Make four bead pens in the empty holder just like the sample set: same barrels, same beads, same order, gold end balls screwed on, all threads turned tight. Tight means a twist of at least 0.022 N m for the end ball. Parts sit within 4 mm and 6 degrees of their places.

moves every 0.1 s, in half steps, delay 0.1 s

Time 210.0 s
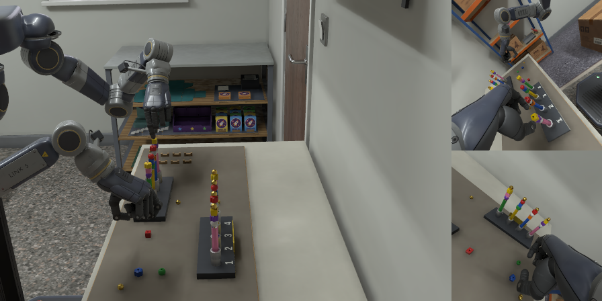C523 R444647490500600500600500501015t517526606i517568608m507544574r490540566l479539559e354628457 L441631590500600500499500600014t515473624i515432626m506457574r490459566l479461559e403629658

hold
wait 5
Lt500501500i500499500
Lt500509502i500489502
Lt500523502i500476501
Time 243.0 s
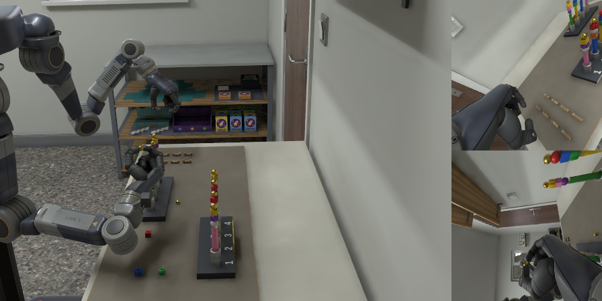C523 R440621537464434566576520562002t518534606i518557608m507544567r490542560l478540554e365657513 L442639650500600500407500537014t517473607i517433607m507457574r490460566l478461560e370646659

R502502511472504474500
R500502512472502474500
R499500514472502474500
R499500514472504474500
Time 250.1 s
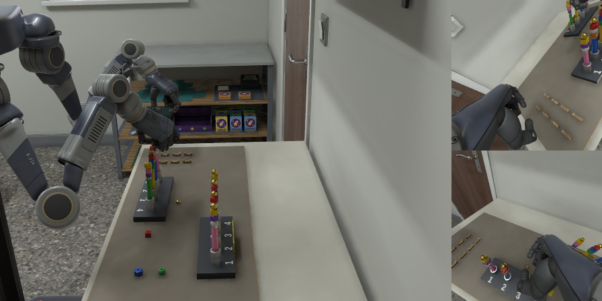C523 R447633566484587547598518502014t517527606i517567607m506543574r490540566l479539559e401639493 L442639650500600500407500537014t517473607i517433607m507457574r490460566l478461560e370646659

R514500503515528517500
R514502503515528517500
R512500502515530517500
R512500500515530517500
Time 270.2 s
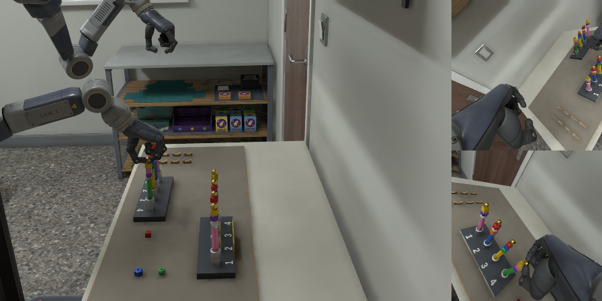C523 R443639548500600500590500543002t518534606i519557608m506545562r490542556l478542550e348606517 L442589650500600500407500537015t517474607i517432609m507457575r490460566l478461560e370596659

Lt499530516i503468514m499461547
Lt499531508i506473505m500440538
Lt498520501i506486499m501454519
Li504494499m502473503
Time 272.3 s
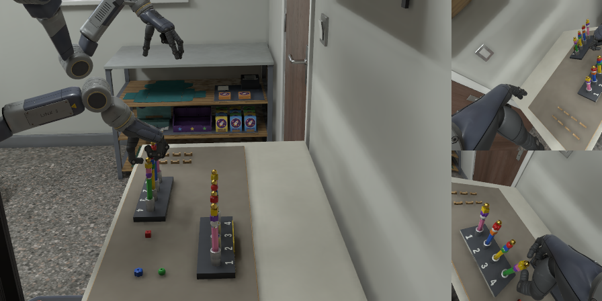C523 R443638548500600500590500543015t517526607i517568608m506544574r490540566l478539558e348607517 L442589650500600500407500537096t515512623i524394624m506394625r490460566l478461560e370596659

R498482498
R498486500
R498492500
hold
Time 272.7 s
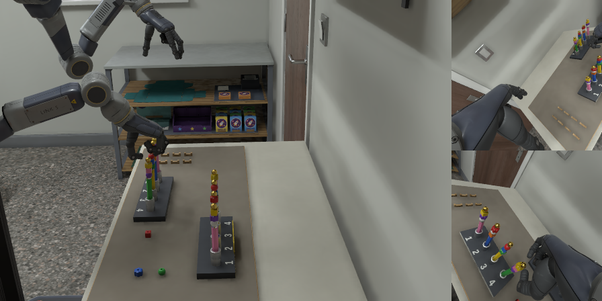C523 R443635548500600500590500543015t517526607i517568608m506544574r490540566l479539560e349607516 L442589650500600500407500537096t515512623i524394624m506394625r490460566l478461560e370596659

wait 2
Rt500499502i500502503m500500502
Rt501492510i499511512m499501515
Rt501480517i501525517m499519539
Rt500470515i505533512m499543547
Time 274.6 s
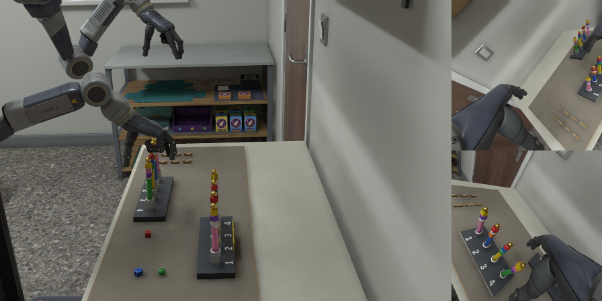C523 R443635548500600500590500543096t516488623i523606624m506606625r490540566l479539560e349607516 L442589650500600500407500537096t515512623i524394624m506394625r490460566l478461560e370596659

R496480499500498500500t499518502i500483502m500487501 L497508481500496498500t500484501i500516501m500512499
R498474502500492500500i500485501m500487500 L496516469500494500500m500512500
R499474506500484500500t500511500i500489500m500489500 L496524457500492500500t500490500i500510500m500512500
R499480508500474500500t500511500i500490500m500489500 L498532447500488500500t500488500i500512500m500513500
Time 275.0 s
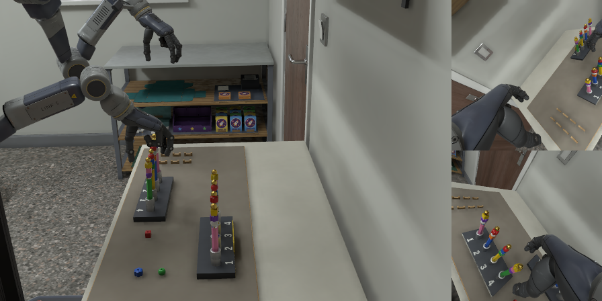C523 R443630549500600500587500549070t515506625i523588626m506592625r490540566l479539560e352607515 L442593644500600500405500532072t515496624i524410625m506407625r490460566l478461560e368599654

R498488512500468500500t500513500i500489500m500488500 L497536440500486500500t500485500i500512500m500512500
R498494512502464500500t500512500i500489500m500488500 L495536438500486500500i500511500m500512500
R497496514502462500500t500510500i500488500m500488500 L495536438500488500500t500490500i500512500m500512500
R497498514500464500500t500509500i500488500m500488500 L497538438500488498500t500491500i500512500m500512500
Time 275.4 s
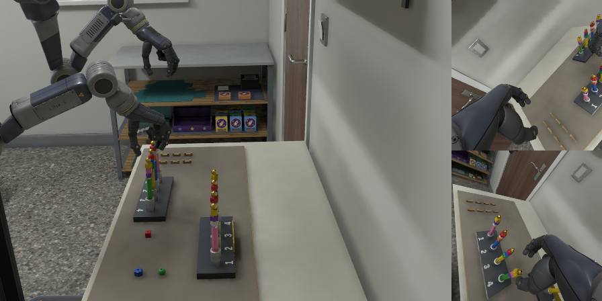C523 R443628552500600500571500570042t515519625i523574626m506578626r490540566l479539560e358607514 L442602631500600500403500522043t515481624i524425626m506423625r490460566l478461560e363604641

R497498514500464500500t500508500i500494500m500489500 L497538438500486498500t500491500i500506500m500511500
R497498516500462498500t500504500i500496500m500494500 L495538438500486500500t500497500i500505500m500505500
R497498516500462498500t501501499i500498499m500499499 L495538438500486500500t500497500i500502500m500504500
R497498516502464500500t501506499i500496499m500497499r500500499l500500499e538494483 L497538438500486500500t501497499i500504499l500500499
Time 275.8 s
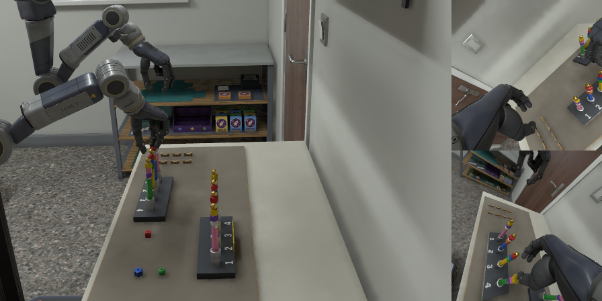C523 R442628555501600499548500588027t515526625i523567626m506568625r490540566l479539560e365607512 L441610617500600500401500512027t515475625i524433626m506432625r490460566l478461560e355607626

R497498514502464500500t500501500i500499500m500498500r499500500l500499500 L497538438500486500500t500498500i500501500l501500500
R497498514500464500500 L495538438500486498500
R497498516500462500500r500500501l500500501 L495538440500486498500
R497498516500462500500 L497536440500488500500
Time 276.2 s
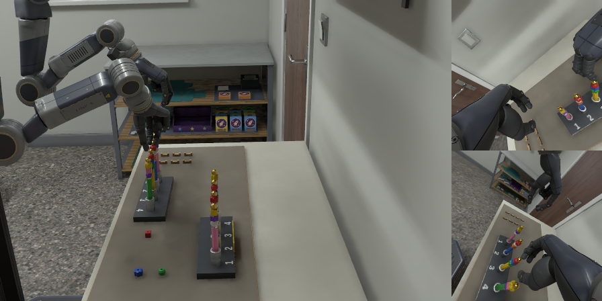C523 R442628559500600500522500598024t515528625i523566626m506566625r490540566l479539560e373605509 L441619603500600500400500501024t515473624i524434626m506434625r490460566l479461560e348606617

R497498516500464500500 L497536442500488500500e490498490
R497500514500468500500 L497534453500488500500
R498502512500472500500 L497528463500490500500
R499506508500482500500 L499522475
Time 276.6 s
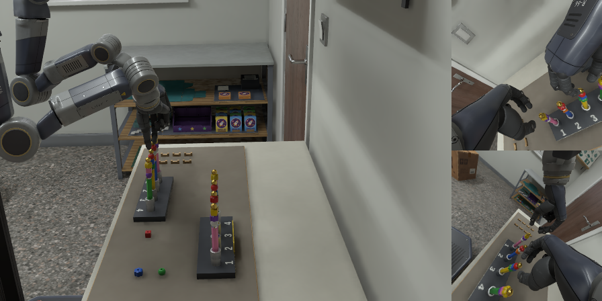C523 R442628562500600500496500600024t515527625i523566626m506566625r490540566l479539560e381603507 L441627592500600500400500492024t515473625i524434626m506434625r490460566l479461560e347606616

R497512504500490500500 L498518489498498500500
R497518504 L497520495
R497522504500498500500 L496526497
R498520502 L496522497
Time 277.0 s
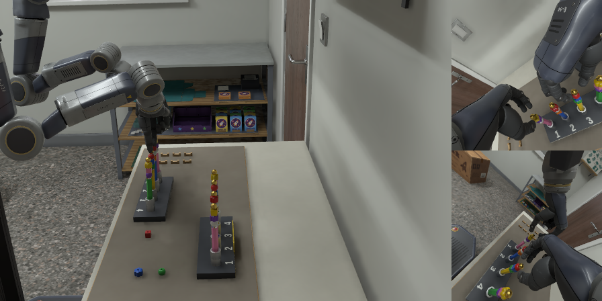C523 R442632562500600500491500600024t515527625i523566626m506566625r490540566l479539560e381603507 L440632591500600499400500491024t515473625i524434626m506434625r490460566l479461560e344605613

R498514500500494500500 L498514500500496498500
R498506500500474500500 L500508502500474498500
R498500500500454500500 L498502502500452500500e522504500
R500500500500442500500 L497502504500440502500e513494452
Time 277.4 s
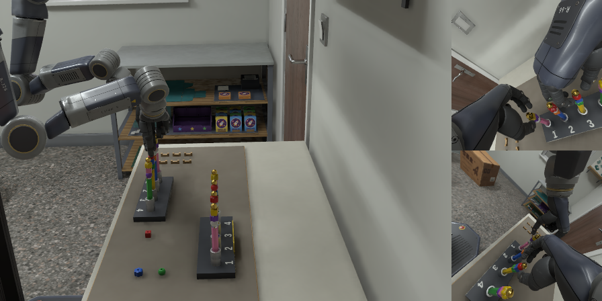C523 R442634562500600500472500596024t515527625i523566626m506566625r490540566l479539560e386601507 L440634590500600500404500472024t515473625i524434626m506434625r490460566l479461560e345605612

R500500500500432500500 L498502502500432500500
R498498500500438500500 L498496498500438498500
R498496500502466500500 L499494496500466498500
L498498500500490500500
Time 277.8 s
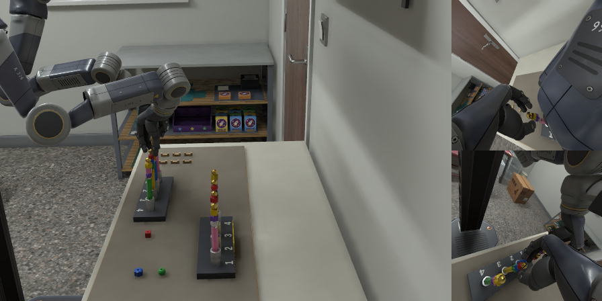C523 R442634562500600500436500577024t515527625i523566626m506566625r490540566l479539560e398595507 L441634590501600500423500436024t515473625i524434626m506434625r490460566l479461560e345601595

hold
hold
R498500500
Rt500504500i500497500m500497500 Lt500497500i500503500m500502500
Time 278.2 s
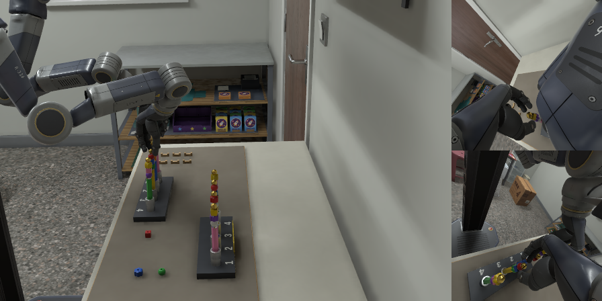C523 R442634562500600501436500577024t515527625i523566626m506566625r490540566l479539560e398595507 L441634591501600499423500436024t515473625i524434626m506434625r490460566l479461560e345601594

R498500500t500506500i500494500m500495500 Lt500495500i500506500m500505500
Rt500506500m500495500 L498500502502500500500t500495500
Rt500506500i500494500m500495500 L497500504t500495500i500506500m500505500
Rt500505500i500494500m500495500 L498500502500502500500t500495500i500506500m500505500
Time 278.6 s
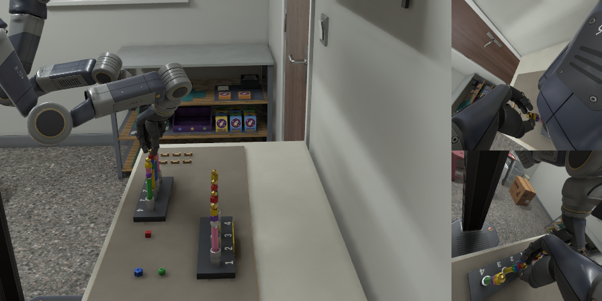C523 R442634562500600501437499577012t515533625i523560626m506561625r490540566l479539560e398595507 L441634591500600500423500436013t515468625i524440626m506439625r490460566l479461560e345601594

R494500501498512498500t500505500i500494500m500495500 L498500500500512500500t500495500i500506500m500505500
R488500500498526500500t500501500i500493500m500497500 L496502497500526500500t500495500i500506500m500505500
R490500500500544500500t500505498i500498499m500498499r500500499l500500499 L494502499500544500500t500498499i500503499m500501499
R494500501500560500500t501511496i499497498m500496497r500500497l500500498 L496502499500562500500t501492497i499504498m500503498r500500499l500500499e497520583
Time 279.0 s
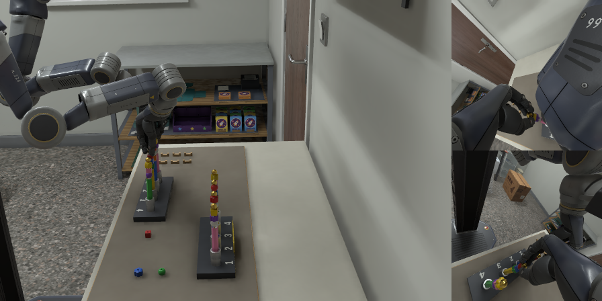C523 R441634562500600500453500588007t515534625i524554626m506558626r490540566l479539560e391598507 L440634590500600501412500452006t515465625i524445626m506443626r490460566l479461560e344604603

R498500502500570500500t502517494i499496497m500494496l501500497 L500500500500572500500t501487495i498505497m500504497r500500497l500500497e488510555
R500500502500580498500m500493497r500500497 L500498502500578500500t502484494i498506497m500506497
R498500500500586498500i499494498r500500497l501501497 L498498502500584500500t502486495i498507497r500500497
R496498499500588500500m500492497r500500497 L498498502500590500500r500500497l501499497
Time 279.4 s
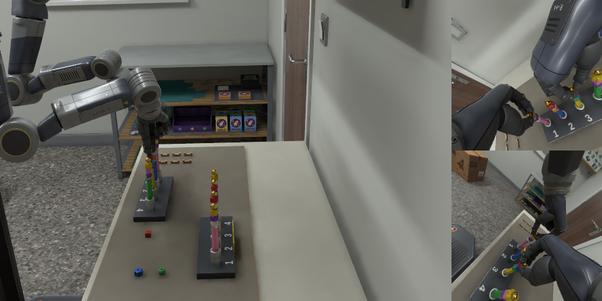C523 R441635562500600500511500599004t515538624i524555625m506559625r490540563l479539557e373605509 L440635590500600501401500510004t515463624i524445625m507443625r490460563l479461557e342605612

R498498500500590500500i498494498r500500497l500500498 L498498502500592500500
R500500502500592500500r500500497l500500498 L498500502500592500500t501487496r500500497
R498500502500592500500 L498500502500592500500r500500497l500500498
R498500502498590500500r500501497l500501498 L498500502500592502500
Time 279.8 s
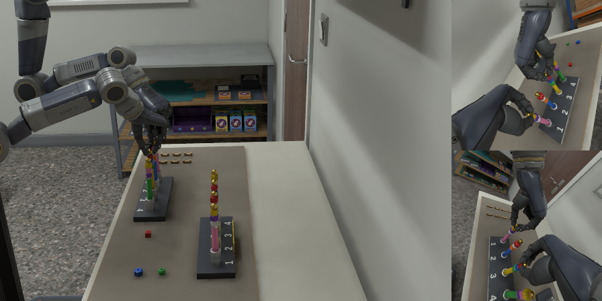C523 R441634562500600500573500569004t515537624i524555625m507558625r490540559l479540554e356607514 L441634590501600501431500572004t515463624i524445625m507443625r491460559l479460554e352607622

R498500502498590500500 L498500502500592502500e591492590
R498500502500590500500 L498500502500590502500r499499498l500499498
R498500502500588500500r499501499l500501498 L495502503500588502500
R498500502498588500500 L496502501502590502500
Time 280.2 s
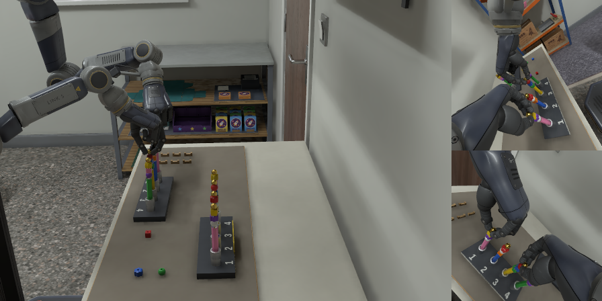C523 R441635562500600501600500508004t515537624i524555625m507558625r490541557l479541552e355607513 L441634590501600500492500600004t515463624i524445625m507443625r490459557l479460552e372603639

R498500500498592500500 L496502501502592502500
R500500500498592500500m499491496r500501499 L498502502500592502500r500498499l500499499
R500498500500586500500 L498500502500584502500
R498498500500554500500 L498498502500552500500
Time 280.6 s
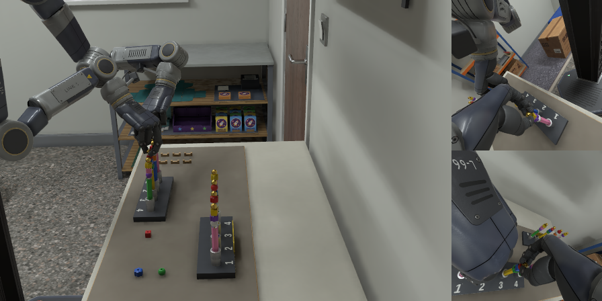C523 R441635562501600501582499443004t515537624i524555625m506558625r490542556l478542551e374605516 L441634590500600500557500582004t515463624i524445625m507443625r490458556l478459551e393594645

R496498499498520502500 L496498499500518500500
hold
hold
hold
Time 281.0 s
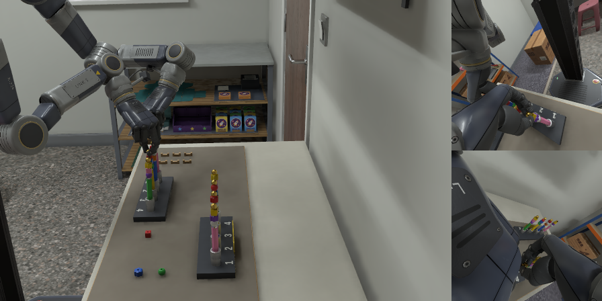C523 R441634562501600500577499436004t515537624i524555625m506558625r490542556l478542551e377605517 L440634590500600500564500577004t515463624i524445625m507443625r490457556l478458551e395593645

L500500500
R500500498
L500500500
hold
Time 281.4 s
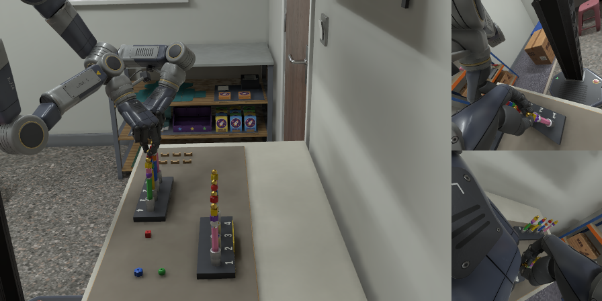C523 R441634562500600500577499436004t515537624i524555625m506558625r490542556l478542551e377605517 L441634590500600500563500577004t515463624i524445625m507443625r490457556l478458551e395592645

hold
R498500500500496500500t501510497i499496498m500493497 L498498498500496500500t502490497i499506498m499505498
R498500500500490500500t500503499i500499499m500498499 L498500498500490500500t501497499i500502499m500502499
R498498500500476500500t500499500i500501500m500501500 L498500500500476500500t500501500i500499500m500499500
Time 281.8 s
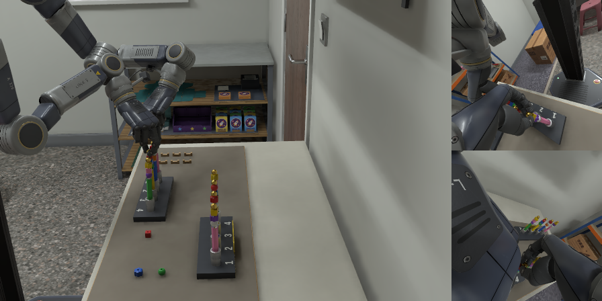C523 R441635562500600500579499439005t515537624i524555625m506558625r490542556l478542551e376605517 L441634590500600500561500580005t515463624i524445625m506443625r490457556l478458551e394593645

R498498500500458500500t500498500i500502500m500502500 L496498499500460498500t500502500i500498500m501498500
R498500500502432500500t500497500i500503500m500503500 L496498499500434498500t500503500i500496500m500496500e435532500
R496500499502412500500t500496500i500504500m500504500 L496498499500412500500t500504500i500496500m500496500
R496498497500406498500t500495500i500506500m500504500r500500503l500500503 L496498497500406500500t500504500i500494500m500496500r500500503l500501503
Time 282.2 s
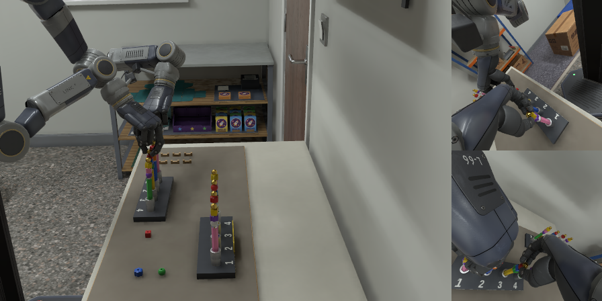C523 R441635563499600500599501483011t515534624i524558625m506562626r490542556l478542551e362607513 L441635590500600500517500599012t515467624i524441625m507439625r490457556l478458551e380600644

R498498498500408498500t500497500i500505500m500502500r500499504l500499503 L498498498500410500500m500498500r500501504
R500498498500412498500r500498507l501498506 L500500500500412500500r500502507l501502506
R500500498500412498500l500499504 L500500500500412498500r500501504l500501503
R500500498502408498500r500500504l500500503 L498500498500410498500r500500504
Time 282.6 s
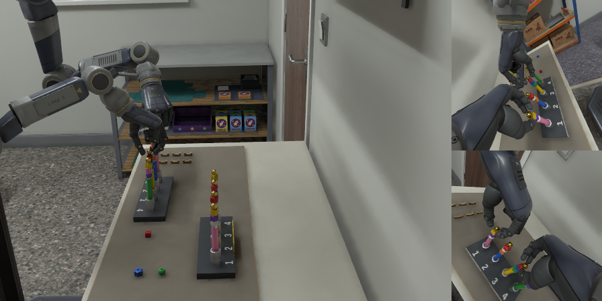C523 R441635562500600499587501550018t515531624i524563625m506564626r490540563l479540556e354607514 L441634590500600500450500587018t515469624i524437625m507437625r490459562l479460556e359607629

R498498500502404500500r500500502l500500502 L498500498502404500500r500500502l500500502
R498498500500400500500r500500502 L498500500502402500500r500500502
R498498500500400500500e589490470 L498498500502404498500r500500502e446488443
R498500498500402500500l500500501 L496500499502404500500r500500502l500500502e463488448
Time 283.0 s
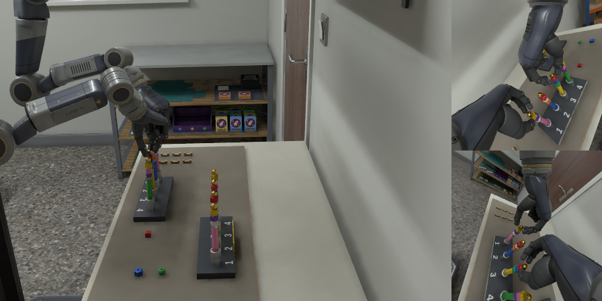C523 R441634563501600500530500595018t515531624i524563625m506564626r490540565l478540558e368606510 L441634591500600500405500530018t515470624i524437625m507437625r490459564l478460558e344605613

R498500498500402500500r500500501 L496502497500404500500e483488448
R498500500500402502500 L498502498502404498500r500501501e498486436
R498500500498400502500l501499501 L498502498502402500500l501500501
R498498500500412500500 L498498498502412500500
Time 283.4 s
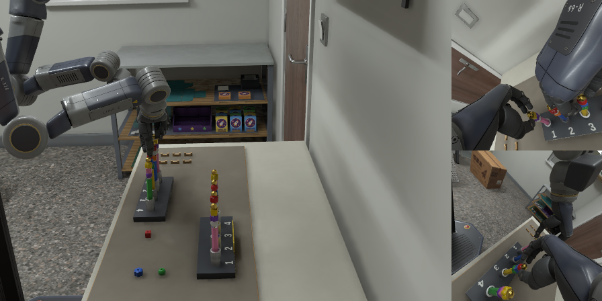C523 R441635562501600500457501590018t515531624i524563625m506564626r490540566l478540559e390599506 L441635590500600499410499457018t515470624i524437625m507437625r490460566l478460559e342602597

R498496500500452500500 L498496498502450498500
R498498500500486500500
hold
hold
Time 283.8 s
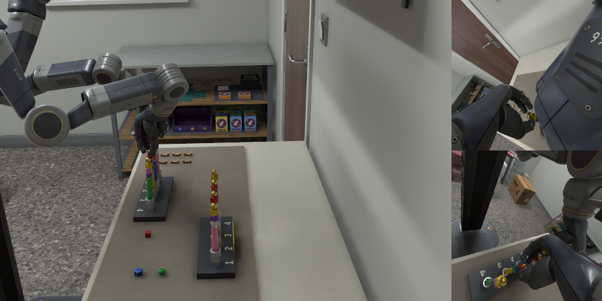C523 R441634562501600500438500578018t515531624i524563625m506564626r490540566l479539560e396596506 L441634590500600500422501438018t515470624i524437625m507437625r490460566l479461560e343599590

hold
hold
R500500498t500505500i500496500m500494500 L500500498t500495500i500505500m500504500
R501498496
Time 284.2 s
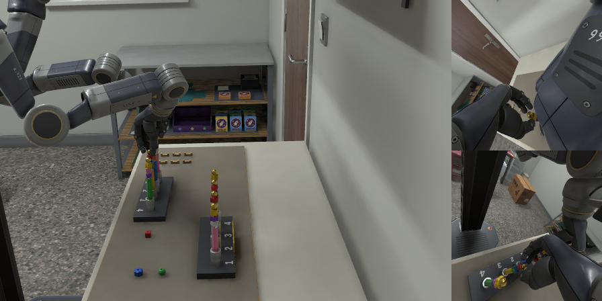C523 R441635562501600500438500579017t515531624i524562625m506563626r490540566l479539560e396596506 L441634590500600500421500438017t515469624i524437625m507437625r490460566l479461560e343599590

Ri500496500 L498498500i500505500m500504500
R498498500500504500500t500504500i500496500m500494499 L498498502500502500500t500496500i500505500m500505500
R495498503500514500500t500504500i500496500m500494499 L497500504500514500500t500495500i500505500
R495500505500530500500t500499500i500495500m500499500 L495502503500532500500t500501500i500505500m499500500
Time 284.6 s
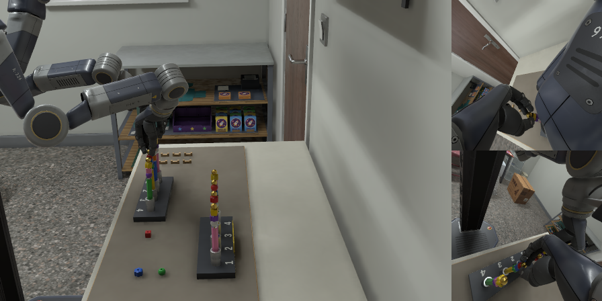C523 R441634562500600500442500582007t515535625i524558625m506556626r490540566l479539560e395596506 L441634590500600501419500442007t515465625i524444626m507442626r490460566l479461560e343599591

R495500505500556500500t500502499i499498500m500499499 L493502503500558502500i499506500
R495500503500580500500t500508497i499499499m500497498r500500499l500500499 L495502503500580502500t500493498i499502499m500504499r500500499
R498500502500590500500t501514496i499497499m500494498r500500497l500500498 L498498502498590500500t501486496i499503498m500506498r500500497l500500498
R498500502500592500500t502517495i499495498m499493497l501500497 L500498502498592500500t502481494i498504497m500507498
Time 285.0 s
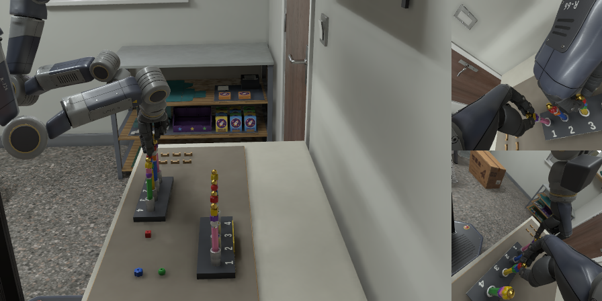C523 R441635562500600500493500600006t515536624i524557625m506556625r490540565l479539559e379603507 L440635590499600501400499493005t515465625i524446626m506443625r490460565l479460559e342604608

R498500502500592500500t502515496i499493498m499492497r500500497 L500498502500592500500t501484494i498506497r500500497l501500497
R498500500500592500500i498493497m499492496r500500497l501501497 L498498500500592500500t501485495r500500497
R500500500498590500500r500500497 L498500500498592500500t500486495i499508497m500507497r500500497l501500498
R498500502498590500500t501513495r500500497l500500498 L498500500498592500500r500500497l500500498
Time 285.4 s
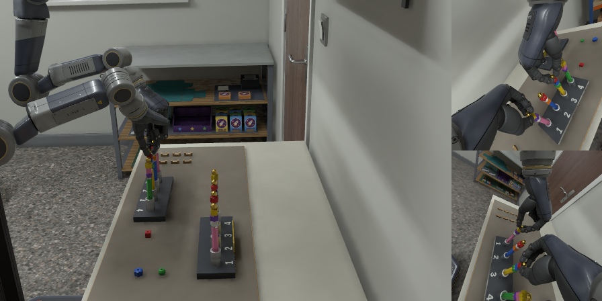C523 R441634562500600500560500580004t516537625i524557625m506556625r490540561l479540555e360607513 L441634590500600501420500560004t516463624i524445625m506443625r490460562l479460556e349607618

R498500502500590500500r500500497l500500498 L498500502500590502500
R498500502500588500500 L498500502500588502500r500500497l500500498e588490594
R498500502498586500500t500513495r500501497l500501498 L498500502500588502500
R498500502498586500500 L495502503500586502500i498506498r500499497l500499498
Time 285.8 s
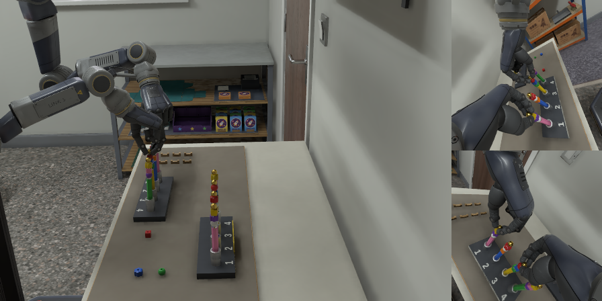C523 R441635562499600500597501525004t516537624i524557625m506555625r490540558l479540553e354607514 L441634590501600501475499597004t516463624i525446625m506443625r490460559l479460554e368605637

R498500502498590500500 L496502501500588502500
R498500500498592500500r499501499l500501499 L496502501500590502500
R500500500500592500500 L498500502500592502500t499486495r499499499l500499498
R500498500500590500500 L498500500500590502500
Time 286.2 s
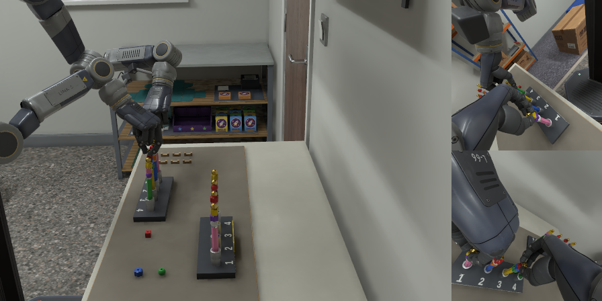C523 R441635562500600501591500458004t515537624i524557625m506555625r490541557l478541552e369606514 L441634590500600500543500590004t516463624i524446625m506443625r490459557l478459552e389595646

R498498500498562500500m500493497r500501499l500501499 L498500500500560500500
Li498507497r500498499
Rt500511496i499494498m500494497r500502499
R494498499500500502500t500509497i499495498m500495498
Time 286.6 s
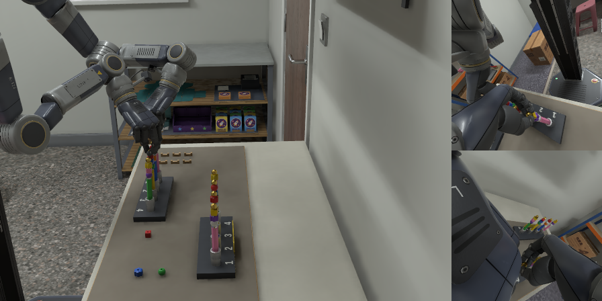C523 R441634563501600500576499435004t515537624i524557625m506555625r490542556l478542551e377604517 L441634590500600500565500576004t515463624i524446625m506443625r490457556l478459551e396591646

hold
Lt499487495
R500500498500498500500t500504499i500498499m500498499 Lt499494498i499503499m500503499
R500498498500494500500t500499500i500500501m500500499 L498498500502496500500t501500500i500499500m500499500
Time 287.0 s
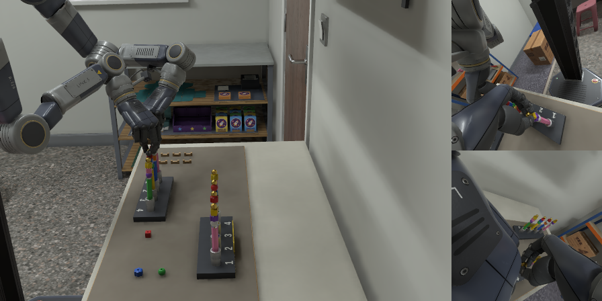C523 R441634562500600500576500435005t515537624i524557625m506556625r490543556l478542551e378604517 L441634590500600500565500576004t515464624i524446625m506443625r490457556l478459551e396591646

R498498500500482500500t500498500i500502500m500502500 L498498500500482500500t500501500i500498500m500498500
R496500499500468500500t500497500i500503500m500503500 L496500497500466500500t500502500i500497500m500497500
R496500499500446500500t500497500i500504499m500504500 L496498497500446500500t500503500i500496500m500496500e450526505
R496500499500424500500t500496500i500505500m500506500r500499502l500499502 L498498500500426498500t500505500i500493500m500495500r500502502l500501502
